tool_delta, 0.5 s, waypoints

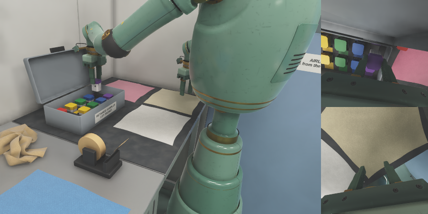R 158 375 1006, 0 100 0, 72 0 69, 49. L -268 340 970, 1 100 0, 37 0 93, 35. Base. Camera 455, 4 42 91, 100 -9 0

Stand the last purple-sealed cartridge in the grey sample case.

R500500520500500500500 L501500520500500500494 B500500500
